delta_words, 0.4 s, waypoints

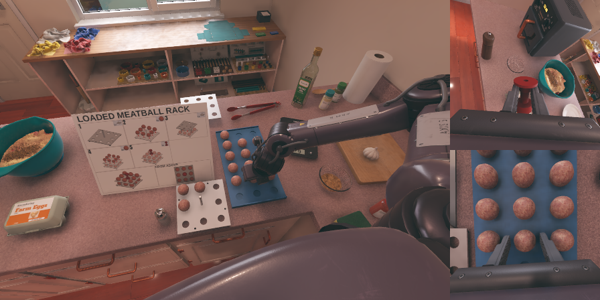R 109 659 374, -7 96 29, 97 0 25, 52. L -632 345 116, -63 67 39, 16 -38 91, 21. Base. Head -23 53. Camera 692, 0 80 60, 100 0 0

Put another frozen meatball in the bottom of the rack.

R down 7 near 1 tipaway 0 close 18 L near 1 close 11 B500500500
